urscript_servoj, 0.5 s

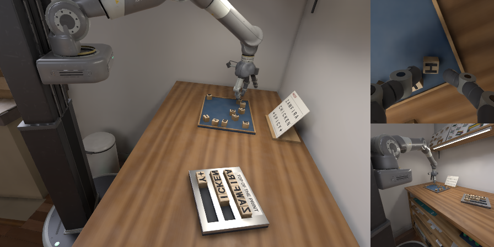R joints -8 67 -1 56 -15 64 -52, 788 103 65, 4 3 -100, 76 65 5, 30, tips 0 -28 176, 30 124 157, 0 25 178, -30 125 157. Torso joints 868. Base. Camera 282 -809 484, 19 83 -53, 98 -20 5
servoj([-0.1354, 1.1632, -0.0140, 0.9770, -0.2533, 1.1246, -0.9072])
rq_move(205)
set_thumb([0.000, -0.028, 0.176])
set_index([0.030, 0.124, 0.157])
set_middle([0.000, 0.025, 0.178])
set_ring([-0.030, 0.125, 0.157])
set_torso([0.868])
set_base([0.000, 0.000, 0.0000])

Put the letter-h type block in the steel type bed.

servoj([-0.1341, 1.2012, -0.0110, 0.9626, -0.2465, 1.0969, -0.8978])
rq_move(206)
set_thumb([0.000, -0.026, 0.176])
set_index([0.030, 0.125, 0.157])
set_middle([0.000, 0.024, 0.178])
set_ring([-0.030, 0.124, 0.157])
set_base([0.000, 0.000, 0.0004])
